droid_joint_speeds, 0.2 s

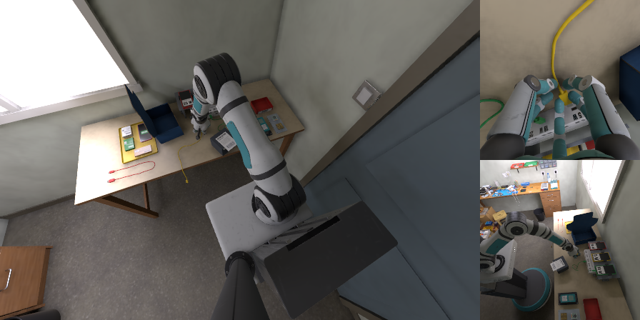R joints -8 51 97 -9 8 13, 705 90 874, 41 3 -91, 91 7 41, 27, tips 0 -21 147, 20 -7 146, 14 17 147, -14 17 147, -20 -7 147. Torso joints 766. Base. Camera 1 159 1692, 41 -21 -89, -44 -90 0

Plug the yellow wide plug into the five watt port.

[0.00, -0.01, 0.00, 0.01, 0.01, -0.01, 0.92, 0.000, 0.000, 0.000, 0.000, 0.000, 0.000, -0.008, -0.002, -0.004, 0.005, 0.000, 0.000, 0.000, 0.000, 0.000, 0.000, 0.000, 0.000, 0.00]
